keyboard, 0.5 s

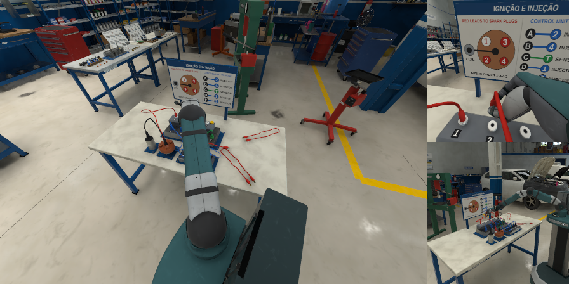R -202 630 929, -53 75 39, 45 -13 88, 3, tips 16 33 124, 16 58 125, 7 45 63. Base. Head -61 46. Camera 1626, 0 72 69, 100 0 0

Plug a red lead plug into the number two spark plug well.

> x3
